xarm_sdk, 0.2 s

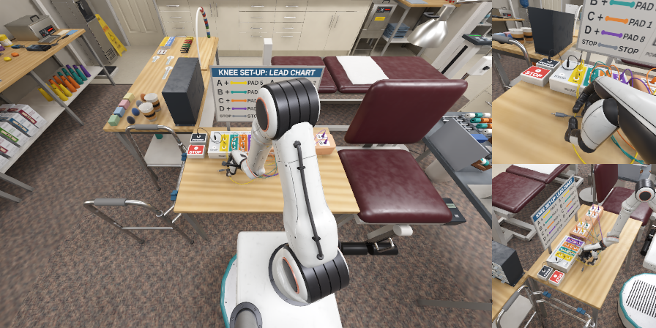R 565 259 36, 1 45 -89, 100 -2 1, 3, tips 24 49 154, 26 85 157, 8 62 105, -14 57 94, -30 55 85. Base. Head 0 54. Camera 14 157 858, 58 0 -81, 0 -100 0
arm.set_servo_cartesian([564.7, 258.6, 35.6, 179.6, -27.0, 89.3])
arm.set_gripper_position(17)
arm.move_thumb(24.3, 49.1, 154.2)
arm.move_index(25.6, 84.5, 156.5)
arm.move_middle(8.4, 61.5, 105.0)
arm.move_ring(-14.2, 57.2, 93.6)
arm.move_little(-29.9, 55.4, 84.9)
base.move(0.0, 0.0, 0.0)
head.move(0.1, 54.5)

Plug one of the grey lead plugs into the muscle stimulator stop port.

arm.set_servo_cartesian([567.1, 265.2, 29.8, 179.6, -27.0, 90.3])
arm.move_thumb(24.3, 49.3, 154.6)
arm.move_index(25.5, 84.3, 156.4)
arm.move_middle(8.3, 61.5, 105.1)
arm.move_ring(-14.3, 57.8, 93.1)
arm.move_little(-29.4, 55.5, 84.9)
